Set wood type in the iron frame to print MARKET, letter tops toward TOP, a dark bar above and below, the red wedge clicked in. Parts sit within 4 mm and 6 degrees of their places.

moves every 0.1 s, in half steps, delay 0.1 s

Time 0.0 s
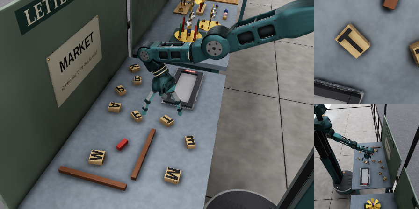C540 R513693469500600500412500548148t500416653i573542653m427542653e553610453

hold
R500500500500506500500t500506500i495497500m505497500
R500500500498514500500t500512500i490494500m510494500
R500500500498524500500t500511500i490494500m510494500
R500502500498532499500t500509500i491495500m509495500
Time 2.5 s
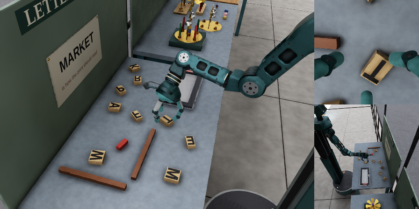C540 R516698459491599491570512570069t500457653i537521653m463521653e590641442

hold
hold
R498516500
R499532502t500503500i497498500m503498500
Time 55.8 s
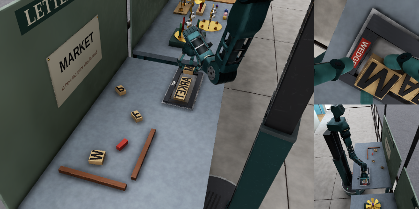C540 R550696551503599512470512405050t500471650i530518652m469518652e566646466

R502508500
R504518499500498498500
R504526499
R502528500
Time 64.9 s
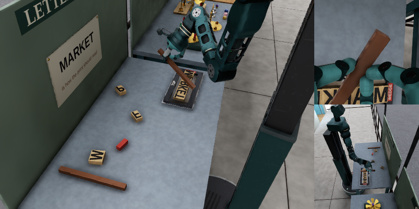C540 R528674534478593530576497564011t500475653i507504647m493504647e568646469

R616574471451562483500i488488489m513488488
R604576463453560482500i488488489m513488488
R581568493465574490500i488488490m513488489
R556556530481586496500i488488490m513488489
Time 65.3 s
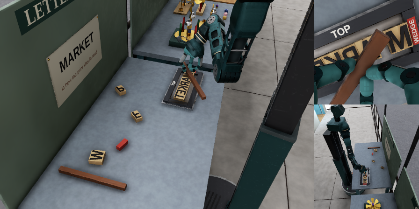C540 R551689528496600502597504523011t500475653i507504647m493504647e572647466

R538534549493580497500i488488490m513488489
R527516543500562498500i488488490m513488489
R513504528504534499500i488488490m513488489
R504502509502512500500i489488490m512488489
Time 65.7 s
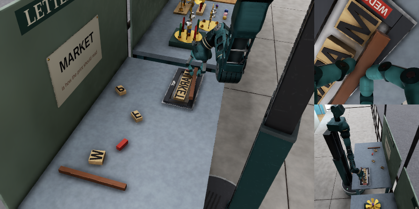C540 R559696536496600498596503472011t500475653i507504647m493504647e573646467

Ri489488490m512487489
Ri489488490m512487489
Ri489488490m512487489
R500508500500498500500i489488490m512487489
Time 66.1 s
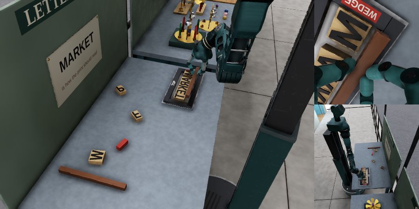C540 R559696537496600498595503470011t500475653i507504647m493504647e573646467

R502516500500496502500i489488490m512487489
R502522500i489488490m512487489
R500522500i489487490m512487489
R496518501i489487490m512487489
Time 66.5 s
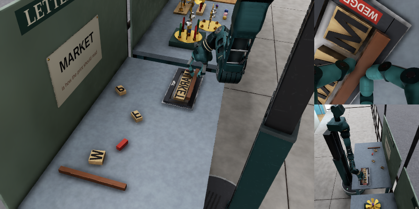C540 R559700537496600498596504471011t500475653i507504647m493504647e574646467

R492510502500502500500i489487490m512487489
Ri490487490m512487489
R496500501i490487490m512487489
R498500499504500499500i490487490m512487489
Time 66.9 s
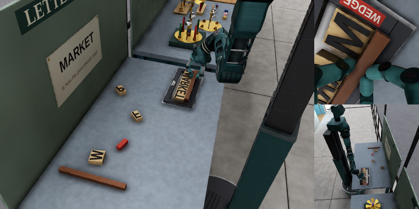C540 R558702537496600499596504471011t500475653i507504647m493504647e573646467

R498502499506500499500i490487490m512487489
R499504496506500499500i490487491m511487490
R499502496506500499500i490487491m511487490
R499502494i490487491m511487490
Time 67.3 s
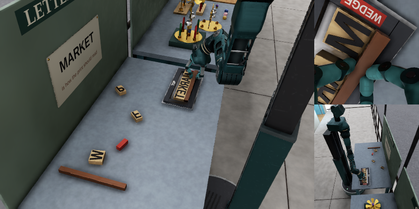C540 R558702536497600503596504471011t500475653i507504647m493504647e573647464

R499502494i490487491m511487490
R500504498498500500500i490487491m511487490
R500508498i490487491m511487490
R500510500494500501500i490487491m511487490
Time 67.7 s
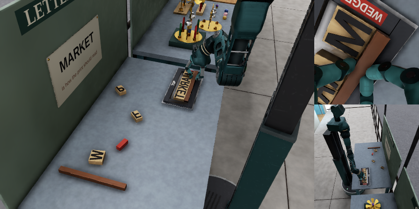C540 R558703536497600503596504471011t500475653i507504647m493504647e573647463

R500510500494500501500i491487491m511487490
Ri491487491m511487490
Ri491487491m511487490
Ri491487491m511487490
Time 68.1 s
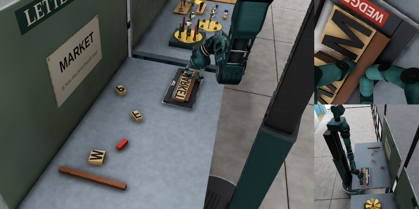C540 R558704536496600500596504471011t500475653i507504647m493504647e573647465

R500500498i491487491m511487490
Rt500523489i492492494m509491493
Rt500508497i498496498m503496498
Rt500499500i501500500m499500500
Rt500499500i501501500m499501500
Rt500499499i502501500m498501500
R502500500t500499499i502501500m497501500
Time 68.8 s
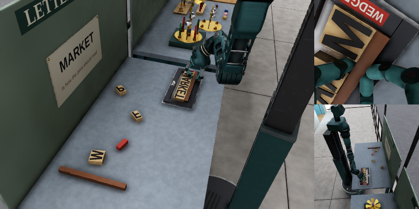C540 R558704536496600500596504471014t500472653i508505647m492505647e573647465

Rt500497500i507504502m492504502
Rt500497500i513508504m489506504
Ri517510506m488507505
R500502500t500501499i517510505m488507505
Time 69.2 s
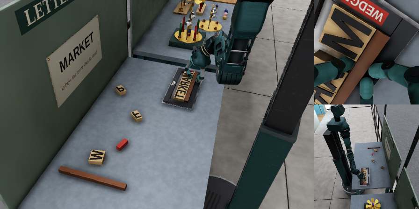C540 R558704536496600500596504471026t500469653i514508648m486508648e573647465

Rt500503500i517510506m488507505
R502504500t500503500i516509505m488507505
R502504500i515509505m488507504
R502504501498500500500m488507504
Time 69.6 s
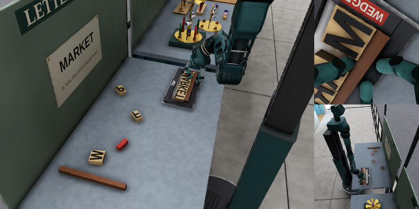C540 R558703536496600500596504471036t500472653i523513651m479512651e573647465

R502502501i512507504
R502500501m491505503
R502498500i509505503
Ri507504503m496502501
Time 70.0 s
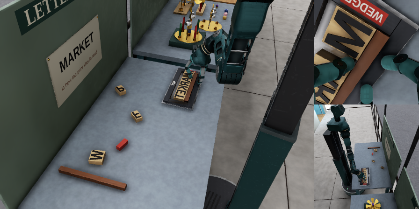C540 R558702536496600500596504471046t500472653i529517653m471517654e573647465

Ri504502502m501500500
R500502502i502501501m506496498
Ri500500501m507496498
R500498500500498500500i499500500
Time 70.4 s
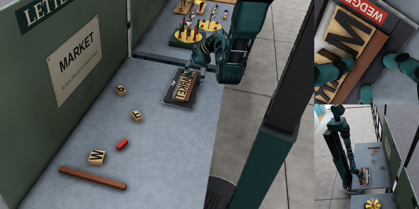C540 R558702536496600500596504471045t500472653i530517655m473515653e573647465

R497472495500494500500i498499500m503498499
R488448482500484500500i496498499
R467452448500454500500i495497498
R447476414500424500500t500498500i497498498m499501500
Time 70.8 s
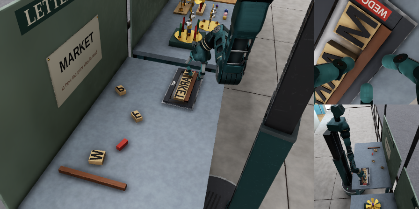C540 R555695532496600500599504485041t500472653i527515654m476514652e573647464

R434492400502408500500
R423498409506402501500
R408500431517404504500
R389500448529404510500
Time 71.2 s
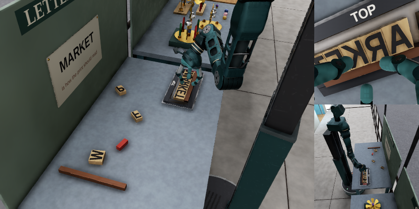C540 R540693514496600504587502550042t500470653i525515653m475515653e571648457

R380498452533406511500
R377500449533406511500
R380498442531406511500
R382498435533406511500
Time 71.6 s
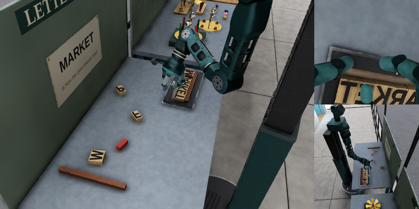C540 R515693503481596520538489592042t500470653i525515653m475515653e569648455

R389496427533406509500
R396496424535406508500
R406496421535406508500
R413498420534406506500
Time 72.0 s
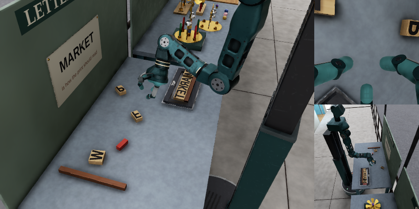C540 R493692488461589524475465590042t500470653i525515653m475515653e565648455

R426498419536408504500
R436500418538408503500
R444500417537408502500
R454502416536408498500
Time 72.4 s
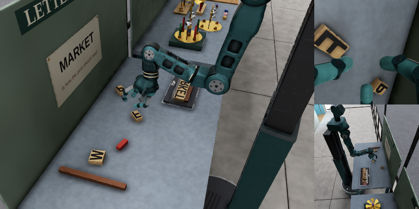C540 R479692471446583515429445545042t500470653i525515653m475515653e560647453

R462502416536408496500
R470502415537408491500
R478504415537408489500
R486504413536408486500
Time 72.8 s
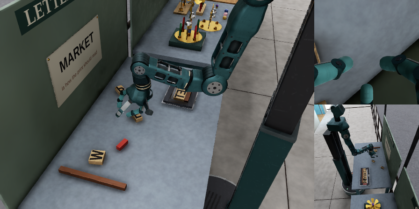C540 R472692453445583500419447477042t500470653i525515653m475515653e554646450

R498506410535408482500
R503506407534410478500
R513510405533412474500
R520510401530412470500
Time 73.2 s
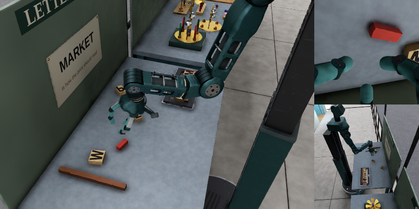C540 R473694433462592491447470421042t500470653i525515653m475515653e548645443

R530512401529412465500
R534512400528412461500
R524512400524414464500
R505512398520412471500
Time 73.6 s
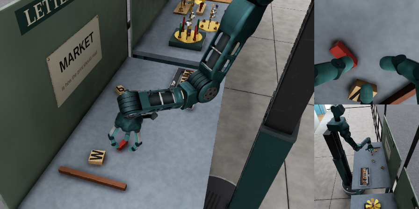C540 R480697413491600496501496400042t500470653i525515653m475515653e542640431

R473512391512408483500
R447510389505408495500
R445506404498424500500
R457502430498444500500
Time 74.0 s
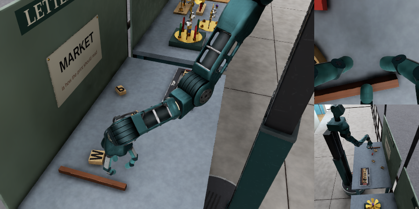C540 R472699391500600501559501419042t500470653i525515653m475515653e533632418

R477500462498470500500
R491500488
hold
hold
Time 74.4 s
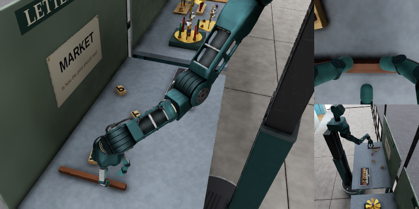C540 R469699386500600501569500428042t500470653i525515653m475515653e531629415

hold
hold
R500518498
R500534498498500500500t500504500i497498500m503498500
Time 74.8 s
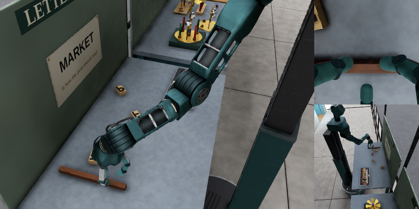C540 R469700386500600500569500428042t500470653i525515653m475515653e531629415

R500536498t500509500i492496500m508496500
R498530500t500513500i489494500m511494500
R498518500t500513500i489494500m511494500
Rt500503498i496498498m504498498
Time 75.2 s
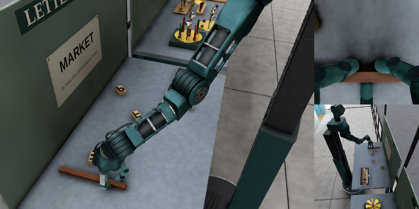C540 R469707386500600499569500428023t500482653i517510653m481511654e529627414

Rt500509494i487493491m517490489
Rt500518488i477487482m528484479
Rt500515492i481490488m526485483
Rt500510494i485491490m523487486
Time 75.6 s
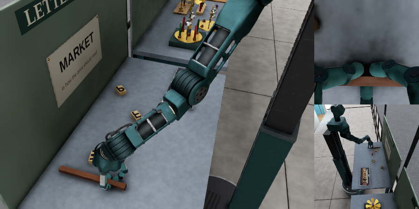C540 R469707386500600499569500428013t500490648i510506648m480512653e529627414

Rt500507496i488493492
hold
hold
R500472502
R504442507500504500500
